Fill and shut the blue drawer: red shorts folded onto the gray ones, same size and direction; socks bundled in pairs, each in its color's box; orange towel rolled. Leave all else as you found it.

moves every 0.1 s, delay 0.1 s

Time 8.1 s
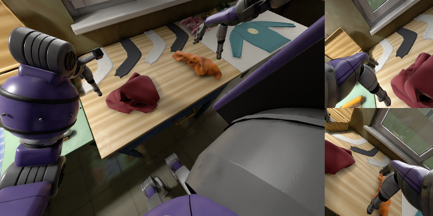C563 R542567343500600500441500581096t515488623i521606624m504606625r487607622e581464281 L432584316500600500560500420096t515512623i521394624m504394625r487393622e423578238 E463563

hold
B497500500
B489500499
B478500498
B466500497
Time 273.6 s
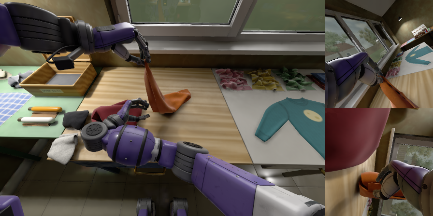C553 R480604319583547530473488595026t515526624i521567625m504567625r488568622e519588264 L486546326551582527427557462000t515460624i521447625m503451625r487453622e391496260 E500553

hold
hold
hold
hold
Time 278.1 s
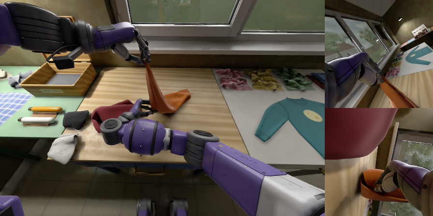C553 R489608325584546530473488595000t514539626i520551626m504551626r487547622e528586272 L486545327551582527428558462000t515460624i521447625m503451625r487453622e391497260 E500553

R495472500501496504500e501501500 L499475515502498496500e500501501
R496469501501496504500e500499501 L499473516503498496500e499503502
R497469501501497504500e499498502 L498474517503498496500e500503503
R498470501501497504500e499497503 L499475516503498495500e501503504
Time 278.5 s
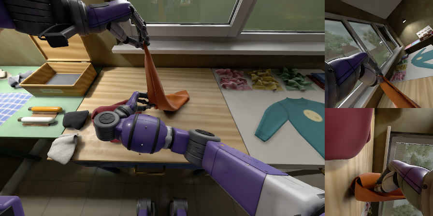C553 R487597325579550535469485594000t514539626i520551626m504551626r487547622e529586272 L485535333555578531432563462000t515460624i521447625m503451625r487453622e391496260 E500553

R498470502501496504500e499496504 L499476516502498495500e501504504
R499471502501496504500e499496504 L499477516502498496500e501504505
R499471502501496504500 L498477517503498496500e502504506
R500471502501496504500 L498478516503498496500e502504506
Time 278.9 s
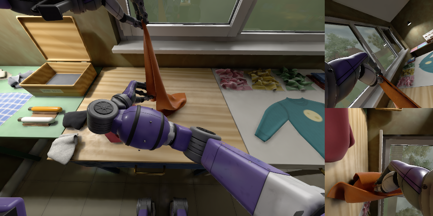C553 R486584326574555539465482592000t514539626i520551626m504551626r487547622e528585273 L485524340559573535437568463000t515460624i521447625m503451625r487453622e392497262 E500553

R501472503501496505500 L499479516503498496500
R502471503501496506500 L499479517503497496500
R504472503501495506500 L500480517502497496500
R506472504501494507500e509491511 L500479517502497496500
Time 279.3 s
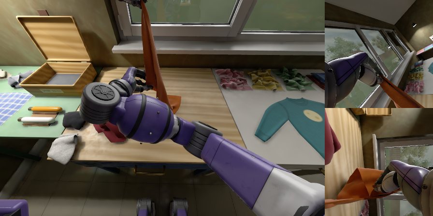C553 R486571327566560545461477589000t514539626i520551626m504551626r487547622e529581277 L485514348562568540442573464000t515460624i521447625m503451625r487453622e393498265 E500553

R509472505501493508500e514487515 L500479518503497497500
R512471505501493508500e518485516 L500478519503497497500
R514472505502494508500e520484515 L500479519503497496500
R516472506502494508500r500499499e520488512 L500479519503497496500
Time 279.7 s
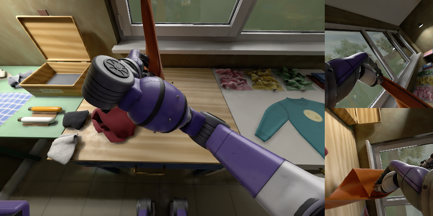C553 R489559329554566552455471584000t514539626i520551626m504551626r487548622e534576282 L485505356563564544447577464000t515460624i521447625m503451625r487453622e397497268 E500553

R518473507501493507500 L501481518502497497500
R520474508501493507500 L501481517502496497500
R520476508501494508500r501496498 L501483516503496497500
R521477508501494508500 L500486516503497496500
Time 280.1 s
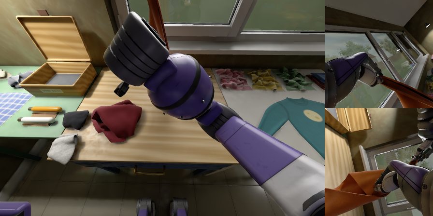C553 R496547333541570558450464579000t514539626i520551626m504551626r487550622e542572286 L486497364564559549453581464000t515460624i521447625m503451626r487453622e402496272 E500553

R522479508502494508500e523495503 L500489515503497496500
R522482509502494508500r501496498e530492504 L501493513503496497500
R521484508501494508500e532492503 L501496510502496498500
R523485508501494509500e533494500 L501498509502497498500
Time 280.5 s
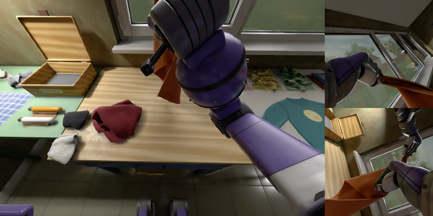C553 R504537336527573563447456573000t514539626i520551626m504551626r487550622e551569288 L487492370565554554458584465000t515460624i521447625m503451626r487453622e405497276 E500553

R523488508501494508500r501496498e528499496 L501498508
R515494505501497505500e515503496
Rr500497498e506503497
hold
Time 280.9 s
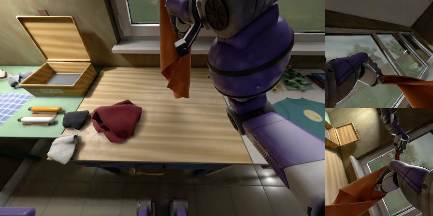C553 R512531339514574566445450567000t514539626i520551626m504551626r488550622e561567288 L488492373565553555460585466000t515460624i521447625m503451626r487453622e406499278 E500553

L497499502
Rr501497499
R502502501
R510498503501499504500 L499499503501498500500
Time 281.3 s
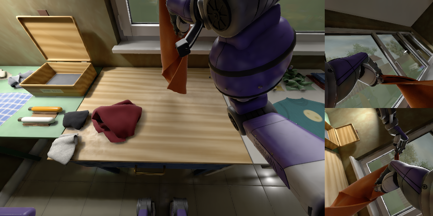C553 R512531339514574566445450567000t514539626i520551626m504551626r487551622e562567288 L488492373565552556461585466000t515460624i521447625m503451626r487453622e407499279 E500553

R521493507501496507500 L501499505
R529491510501494508500 L503499507501497500500
R531491511502494509500 L503499508
R532491512502494509500r500496498 L502500507501497499500
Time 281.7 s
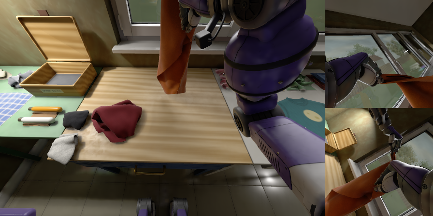C553 R519528342504574567445446563000t514539626i520551626m504551626r488552623e567568286 L490492374564552557461585465000t517460625i521446625m503451626r487453622e408499280 E500553

R532491512501495509500 L501499507501497499500
R532491513501495510500 L500499507501497500500
R532491514502495510500r500495498 L500498507501497500500
R530491514502495509500r500495498 L500499506501497499500m501504498
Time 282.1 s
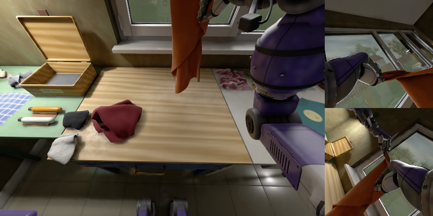C553 R530523347488573568445438557000t514539626i520551626m504552626r488554623e575569282 L493492376563551559463586465000t520459625i521445626m504454624r487453622e410500282 E500553

R528491515501495509500 L499499506501496499500
R527489516501496510500r500494497 L498499506
R525489516502496510500 L497498505
R524489518501497509500 L497499505500497500500
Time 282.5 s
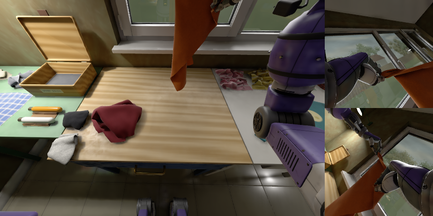C553 R540518353473569567447431550000t513539626i520551626m504552626r488558624e579567281 L496492378562550561464586465000t520457624i522443626m505458622r487453622e412501284 E500553

R524488520501497509500r499494497 L497500506
R524487521501497509500 L497502506
R523488522501497509500r499495498 L497503505i498518493
R521487523501497509500r499496498 L496504504500498500500
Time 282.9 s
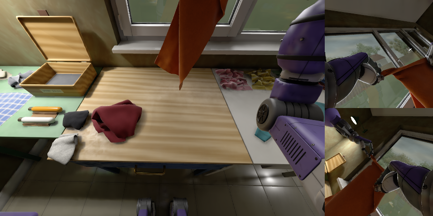C553 R547512361460565565450425544000t513539625i520551626m504553627r489557622e580562284 L498493379561550561464586464000t520454623i522441627m505458622r487453622e414502285 E500553

R515487523501495508500r500499500 L504506501500499500500
R514486524501495507500 L505506502
R513486525502496507500 L506507502m500498500r500496500
R512485526502496507500 L505507501500499500500
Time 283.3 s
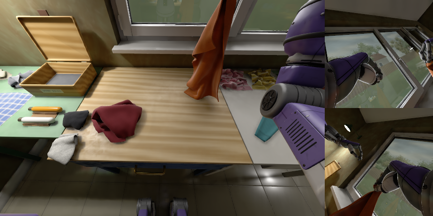C553 R555506371448558562457419540000t513539625i520551626m504553627r488553621e579553288 L497494381559550563466587463000t517451622i520443626m505458622r487453622e414504286 E500553

R512485526501495507500r500499500 L504506500
R510487522501496505500 L503505500t500488494
R506490517501497504500 L503505500t499497498i500509497m500496502
R503494510r500499500 Lt498505501i501504499m499494503
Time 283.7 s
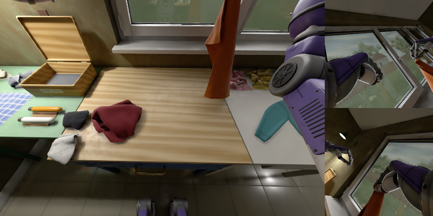C553 R560499381438552559462414535000t513539625i520551626m504553627r488552621e577538292 L499497381559550563466587463000t517451622i520443626m505457622r487449622e415506287 E500553

R501498504 L501501500
hold
Rr500499500
hold
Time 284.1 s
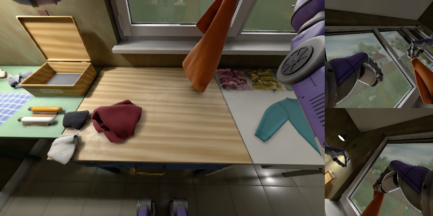C553 R561498384436550559463413534000t513539625i520551626m504553627r488551621e577532293 L500498381559550563466587463000t517456623i522445626m504451625r487449622e415507287 E500553

hold
Rr500499500 Li499503499
hold
Lt499499500
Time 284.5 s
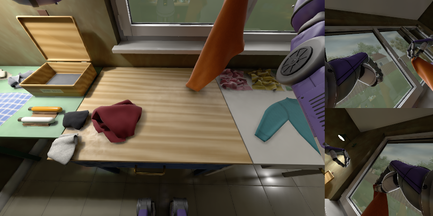C553 R561498384437550559463413534000t513539625i520551626m504553627r488550621e577532293 L500498381559550563466587463000t516456623i521445626m504451625r487449622e415507287 E500553

Rr500499500
hold
Lt499498500i500503499
Rr500499500
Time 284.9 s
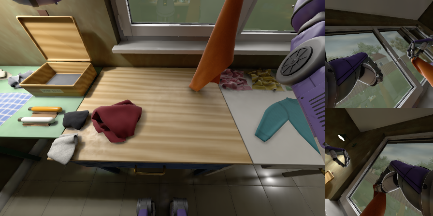C553 R561498384437550559463414534000t513539625i520551626m504553627r488549621e577532293 L500498381559550563466587463000t516456623i521445626m504451625r487449622e415507287 E500553

hold
hold
Rr500499500
hold
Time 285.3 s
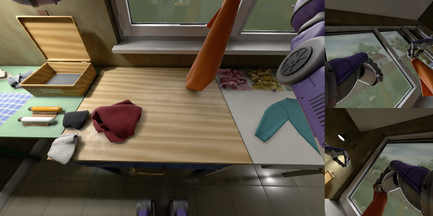C553 R561498384437550559463414534000t513539625i520551626m504553627r488548621e577532293 L500498381559550563466587463000t516456624i521445626m504451625r487449622e415507287 E500553

hold
Rr500499500
hold
hold
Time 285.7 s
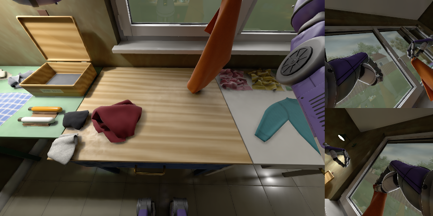C553 R561498384437550559463413534000t513539625i520551626m504553627r488547621e577532293 L500498381559550563466587463000t516456624i521445626m504451625r487449622e415507287 E500553

Rr500499500
hold
hold
Rr500499499
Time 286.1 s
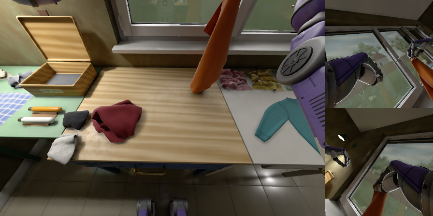C553 R561498384437550559463413534000t513539625i520551626m504553627r488546621e577532293 L500498381559550563466587463000t516456624i521445626m504451625r487449622e415507287 E500553

hold
hold
hold
hold
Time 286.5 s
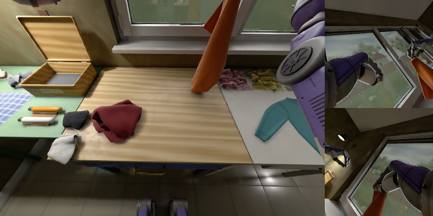C553 R561498384437550559463413534000t513539625i520551626m504553627r488545620e577532293 L500498381559550563466587463000t516456624i521445626m504451625r487449622e415507287 E500553

hold
hold
hold
hold
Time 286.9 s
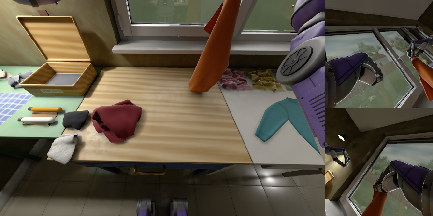C553 R561498384437550559463413534000t513539625i520551626m504553627r488545620e577532293 L500498381559550563466587463000t516456624i521445626m504451625r487449622e415507287 E500553

hold
hold
hold
hold
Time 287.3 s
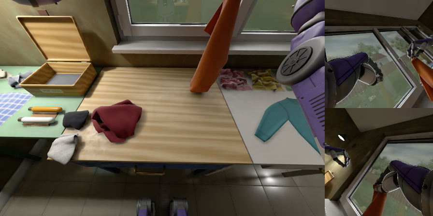C553 R561498384437550559463413534000t513539625i520551626m504553627r488545620e577532293 L500498381559550563466587463000t516456624i521445626m504451625r487449622e415507287 E500553

hold
hold
hold
hold
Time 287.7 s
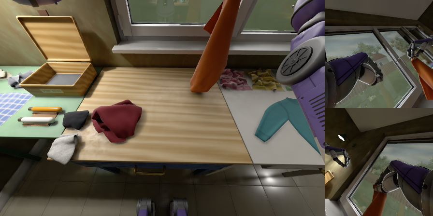C553 R561498384437550559463413534000t513539625i520551626m504553627r488545620e577532293 L500498381559550563466587463000t516456624i521445626m504451625r487449622e415507287 E500553

hold
hold
hold
hold
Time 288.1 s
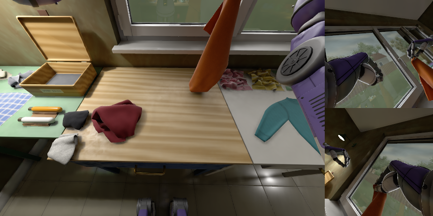C553 R561498384437550559463414534000t513539625i520551626m504553627r488545620e577532293 L500498381559550563466587463000t516456624i521445626m504451625r487449622e415507287 E500553

hold
hold
hold
hold
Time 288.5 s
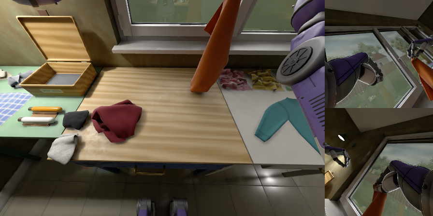C553 R561498384437550559463413534000t513539625i520551626m504553627r488545620e577532293 L500498381559550563466587463000t516456624i521445626m504451625r487449622e415507287 E500553

hold
hold
hold
hold
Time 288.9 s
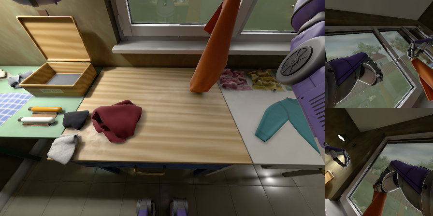C553 R561498384437550559463413534000t513539625i520551626m504553627r488545620e577532293 L500498381559550563466587463000t516456624i521445626m504451625r487449622e415507287 E500553

hold
hold
hold
hold
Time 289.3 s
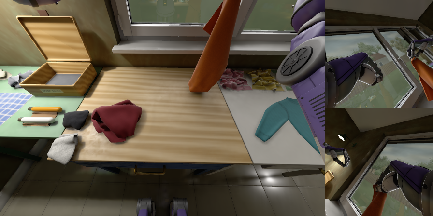C553 R561498384437550559463413534000t513539625i520551626m504553627r488545620e577532293 L500498381559550563466587463000t516456624i521445626m504451625r487449622e415507287 E500553

hold
hold
hold
hold
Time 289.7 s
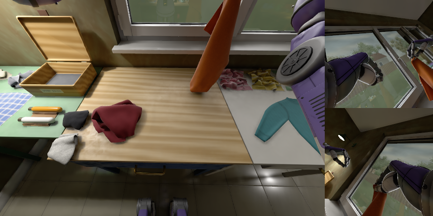C553 R561498384437550559463413534000t513539625i520551626m504553627r488545620e577532293 L500498381559550563466587463000t516456624i521445626m504451625r487449622e415507287 E500553

hold
hold
hold
hold
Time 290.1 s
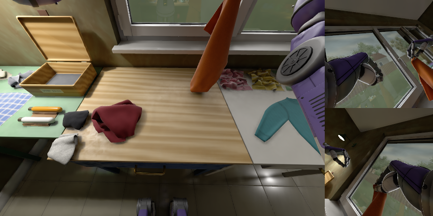C553 R561498384437550559463413534000t513539625i520551626m504553627r488545620e577532293 L500498381559550563466587463000t516456624i521445626m504451625r487449622e415507287 E500553

hold
hold
hold
hold
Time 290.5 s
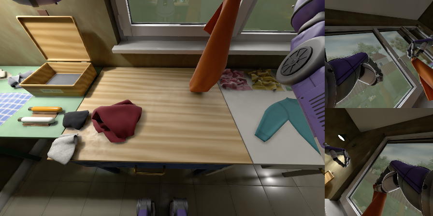C553 R561498384437550559463413534000t513539625i520551626m504553627r488545620e577532293 L500498381559550563466587463000t516456624i521445626m504451625r487449622e415507287 E500553

hold
hold
hold
hold
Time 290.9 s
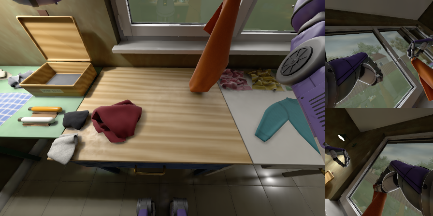C553 R561498384437550559463413534000t513539625i520551626m504553627r488545620e577532293 L500498381559550563466587463000t516456624i521445626m504451625r487449622e415507287 E500553

hold
hold
hold
hold
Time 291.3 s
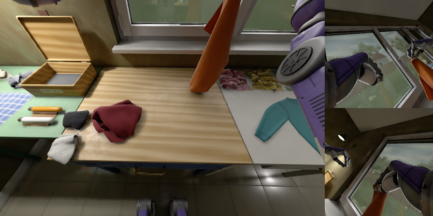C553 R561498384437550559463413534000t513539625i520551626m504553627r488545620e577532293 L500498381559550563466587463000t516456624i521445626m504451625r487449622e415507287 E500553

hold
hold
hold
hold
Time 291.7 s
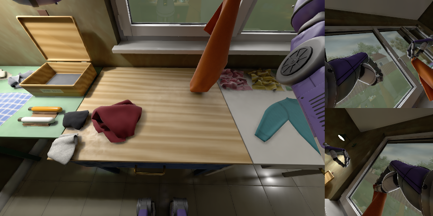C553 R561498384437550559463413534000t513539625i520551626m504553627r488545620e577532293 L500498381559550563466587463000t516456624i521445626m504451625r487449622e415507287 E500553

hold
hold
hold
hold
